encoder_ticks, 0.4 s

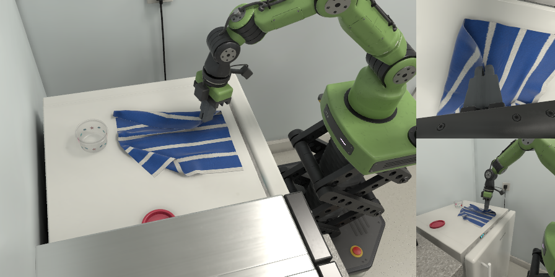R joints 1 41 -13 91 -16 41 -19, 497 -42 56, 12 4 -99, -34 94 -1, 3. Torso joints 176. Camera 744 668 882, -22 -59 -78, -96 26 7
2055,2519,1898,3081,1864,2509,1835,3,176

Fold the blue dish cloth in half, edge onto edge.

2136,2512,1849,3100,1832,2514,1735,5,176
